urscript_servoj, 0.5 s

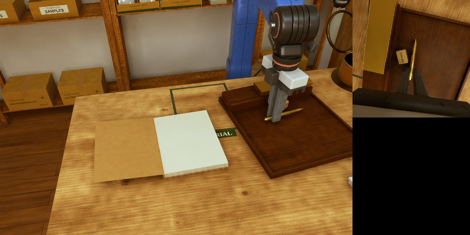R joints -38 -5 97 0 88 -109, 650 232 24, 0 0 -100, 54 84 0, 13. Camera 1325 421 587, -58 -48 -65, -61 79 -4
servoj([-0.6702, -0.0861, 1.6977, 0.0041, 1.5309, -1.8965])
rq_move(229)

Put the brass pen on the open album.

servoj([-0.6697, -0.0804, 1.6275, 0.0040, 1.5952, -1.8967])
rq_move(254)
